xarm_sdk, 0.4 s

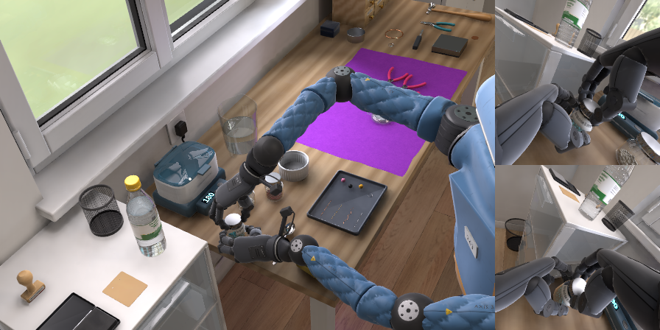R 670 -310 823, 1 0 -100, 100 -2 1, 32, tips 10 23 122, 25 68 124, 6 75 125, -14 43 56. L 670 -309 778, 17 -88 -44, -98 -19 0, 43, tips 17 -17 124, 26 -76 125, 6 -76 124, -14 -43 56. Camera 735 634 1847, -9 -74 -66, -97 21 -10
right.set_servo_cartesian([669.8, -309.6, 823.0, 179.5, -0.1, 88.9])
right.set_gripper_position(283)
right.move_thumb(10.4, 23.0, 122.1)
right.move_index(25.5, 68.3, 123.7)
right.move_middle(5.6, 74.6, 124.7)
right.move_ring(-13.6, 42.8, 56.3)
left.set_servo_cartesian([670.0, -309.1, 778.3, 179.8, -63.7, -79.1])
left.set_gripper_position(380)
left.move_thumb(16.6, -16.5, 123.7)
left.move_index(26.2, -75.9, 124.7)
left.move_middle(5.6, -76.0, 123.7)
left.move_ring(-13.6, -43.0, 56.3)

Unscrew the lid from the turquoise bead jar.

right.set_servo_cartesian([669.7, -313.3, 817.3, 179.8, 0.3, 89.9])
right.set_gripper_position(143)
right.move_thumb(20.5, 73.9, 97.1)
right.move_index(24.2, 46.4, 116.2)
right.move_middle(5.6, 44.2, 110.6)
right.move_ring(-13.5, 42.9, 56.4)
left.set_servo_cartesian([668.8, -307.7, 778.0, 179.8, -63.7, -80.0])
left.set_gripper_position(251)
left.move_thumb(22.2, -72.1, 96.7)
left.move_index(24.1, -45.4, 115.4)
left.move_middle(5.6, -47.5, 112.6)
left.move_ring(-13.5, -43.0, 56.2)
